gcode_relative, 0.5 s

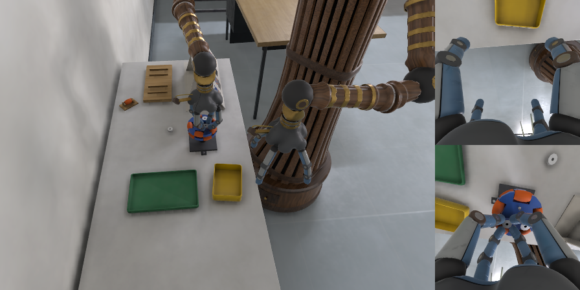R 643 -90 128, 0 0 -100, -97 -24 0, 22, tips 0 -21 178, 20 0 178, 0 20 177, -21 0 177. L 642 266 197, 0 0 -100, 0 -100 0, 195, tips 0 110 179, 110 0 179, 0 -110 179, -110 0 179. Base. Camera 1257 544 991, -49 -45 -75, -69 72 2

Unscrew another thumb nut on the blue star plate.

T1 G91 G1 X0.6 Y0.4 Z3.3 A-0.1 B-0.2 C-56.5 S25.5
T1 M100 (thumb) 0.0 -2.0 0.0
T1 M100 (index) 1.4 0.0 0.5
T1 M100 (middle) -0.4 2.0 1.0
T1 M100 (ring) -1.2 -0.1 0.4
